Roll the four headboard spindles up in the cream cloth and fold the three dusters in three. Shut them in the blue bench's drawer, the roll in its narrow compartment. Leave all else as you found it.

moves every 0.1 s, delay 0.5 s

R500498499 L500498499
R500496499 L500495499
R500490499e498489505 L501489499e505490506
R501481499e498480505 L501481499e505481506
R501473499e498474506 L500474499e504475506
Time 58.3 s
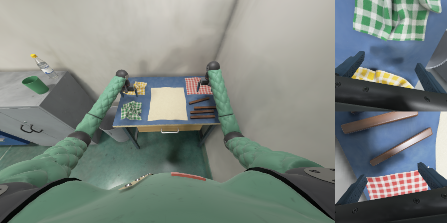C554 R577667424500600500400500496110e596658307 L416682423500600500400500496110e376646304

R500473498e498475506 L500473498e504476506
R500473499e498475507 L500473499e505476507
R500477499e497476506 L500477500e505477507
R500479499e497477505 L500479499e505478506
R500480499e498477504 L501480499e505478505
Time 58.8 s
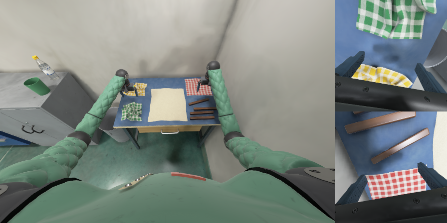C555 R577666424500600500400500496110e596659307 L416681423500600500400500496110e376647303

R501485499e498478503 L501485499e506480505
hold
hold
L500499499
hold
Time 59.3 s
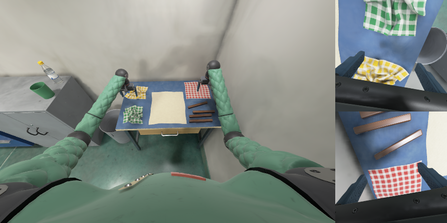C555 R577665424500600500400500496110e596659307 L416680423500600500400500496110e375647304

hold
B500502500
B500509500
B500521500
B500534500
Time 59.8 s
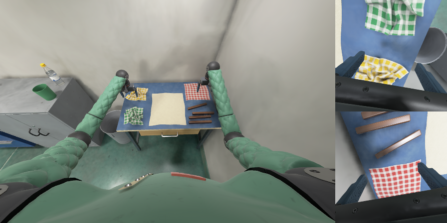C554 R577667424500600500400500496110e596658307 L416682423500600500400500496110e376646304

B500544500
B500548500
B500549500
B500545500
B500538501
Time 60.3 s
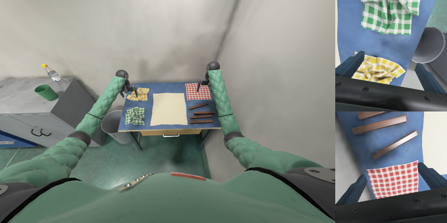C555 R575668423499600500400499496110e595658307 L414681423499600500400499496110e374646303

B500526501
B500513500
hold
hold
hold
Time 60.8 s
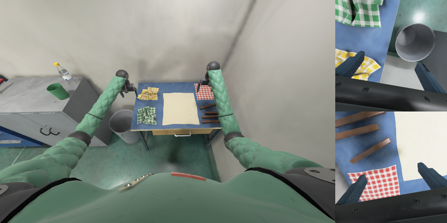C554 R578667424501600500400501496110e600658307 L417682423501600500400500496110e380646304

hold
R496497499
hold
hold
hold
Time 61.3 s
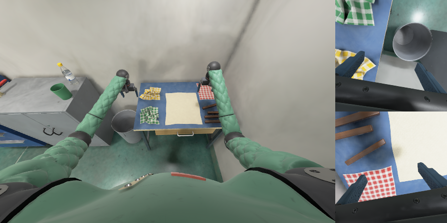C555 R577667423500600500400500496110e596658306 L416682423500600500400500496110e375646304

hold
R506501498500493500497 L516498486503506502497
R511503497500486500493 L530499472506512503493
R514503496500483500500 L536501466507514504500
R513503497500483500497 L535501467507514504497
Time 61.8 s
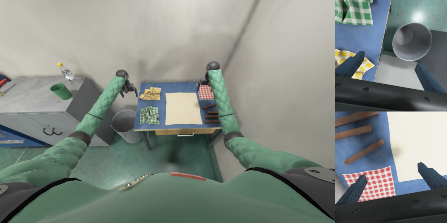C554 R577667424500600500400500496110e597658307 L416682423500600500400500496110e376646303

R513505498500483501500 L536503468507514504500
R511506498500484501497 L535504471507513504497
R511505498500483500500 L535505471507514504500
R511505497500483500496 L535505471507514504496
R511505497501484500500 L535505471506514504500
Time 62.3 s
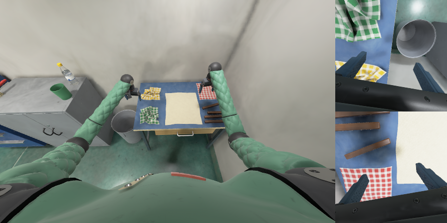C554 R581669423501600500403500476100e602656306 L428682412496600509401495512100e374650297

R510505497501483500497 L536505471507514504497
R510505498500483500500 L534506473507514504500
R510505498500483500497 L535507473507514504497
R509506497500483500500 L535507474507514503500
R509506497500483501496 L536508473507514503496
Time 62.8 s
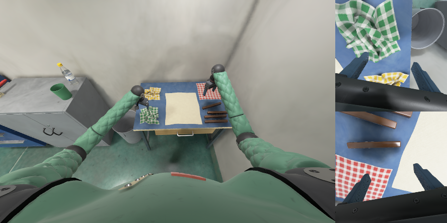C554 R587672422500600500415500447093e612653304 L446685396492597523408484535093e371654288

R509506498500483500500 L535508474507514504500
R507506498500484500497 L535508475507514504497
R507505498500484500500 L535508476507514504500e507503502
R507506498500483500497 L535508476507514504497
R507506498500485500500 L534508477506512505500
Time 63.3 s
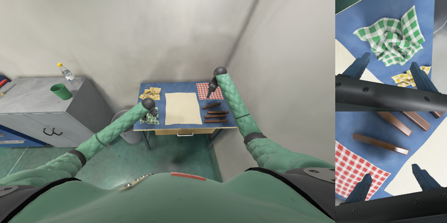C554 R592676422500600500436500423083e620650302 L465689383493592538421472555083e372657283

R507506497500487500497 L535510477506511507497
R506507498501488500500 L533512479506509507500
R506508498501487500497 L534513478506509507500
R506507498500488500500 L533514479506509508500
R505507497500488500500 L534516479506509508495
